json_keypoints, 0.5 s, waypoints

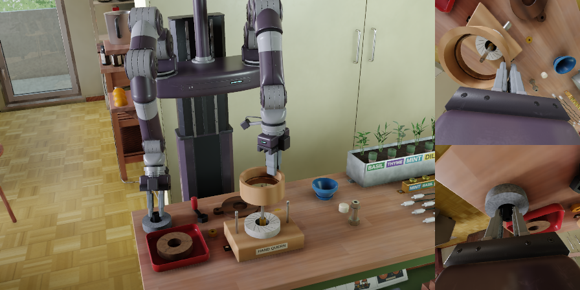R 362 -282 47, 39 -12 -91, 29 96 0, 24. L 523 64 223, -2 2 -100, -57 82 2, 9. Base. Camera 1555 -349 807, -89 21 -41, 25 97 -5
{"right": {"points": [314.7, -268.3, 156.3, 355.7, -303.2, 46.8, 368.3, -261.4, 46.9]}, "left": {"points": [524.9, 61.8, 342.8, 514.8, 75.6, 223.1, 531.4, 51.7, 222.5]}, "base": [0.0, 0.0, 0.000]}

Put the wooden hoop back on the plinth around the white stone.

{"right": {"points": [314.4, -268.2, 156.4, 359.0, -291.6, 47.0, 364.7, -272.5, 47.1]}, "left": {"points": [522.8, 62.4, 252.3, 516.2, 71.7, 132.5, 527.7, 55.0, 132.2]}, "base": [-0.1, -0.1, 0.000]}
